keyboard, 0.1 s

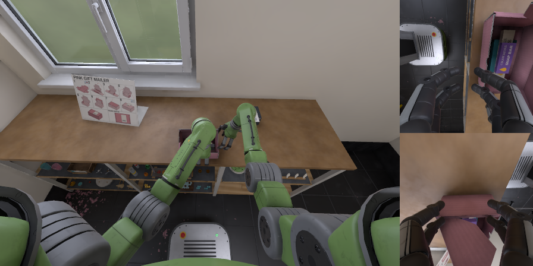R 123 742 479, -35 94 0, -1 0 -100, 79, tips 18 -48 146, 18 48 146, -18 49 146, -18 -52 146. L 12 684 341, 0 100 7, 0 -7 100, 24, tips 19 21 146, 18 -19 147, -18 -18 147, -18 18 146. Base. Head 0 54. Camera 1626, 0 81 58, 100 0 0

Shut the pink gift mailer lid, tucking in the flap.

R> ring 0 1 0 L> a3 r21 w1 i6 z10
